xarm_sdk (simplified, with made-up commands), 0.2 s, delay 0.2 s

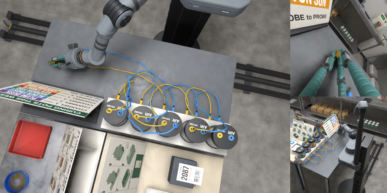R 465 -673 22, 9 -86 -50, 5 -50 87, 24. Base. Camera 768 -158 1058, -20 -1 -98, -19 98 3
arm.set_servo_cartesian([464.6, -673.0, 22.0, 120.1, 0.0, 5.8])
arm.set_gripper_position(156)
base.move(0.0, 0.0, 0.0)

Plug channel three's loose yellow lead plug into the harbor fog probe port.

arm.set_servo_cartesian([463.7, -673.5, 17.0, 120.3, 0.1, 5.8])
arm.set_gripper_position(2)
base.move(0.0, -0.2, 0.0)
